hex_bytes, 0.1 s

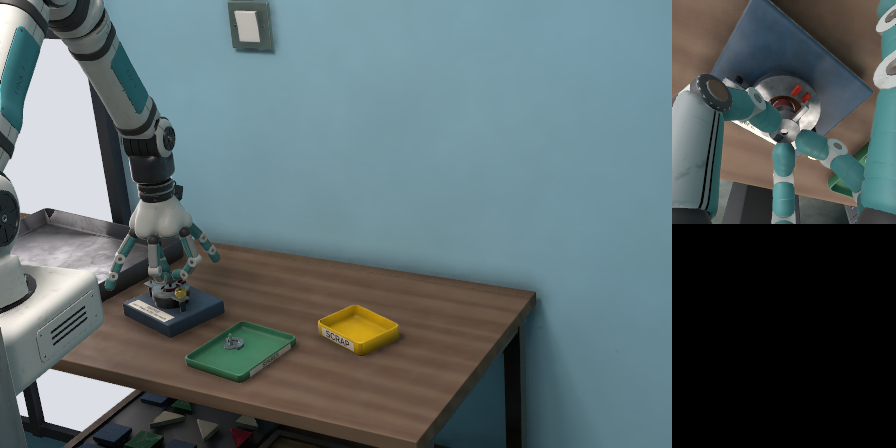R -350 778 1702, 0 100 0, 45 0 -89, 18, tips 0 -17 132, 95 -31 143, 10 14 132, -10 14 132, -95 -31 143. Camera 852, -3 38 92, 100 8 0

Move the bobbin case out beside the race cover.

8828567F77FE80077AFB08008008007F480380980080080080080080080C803809
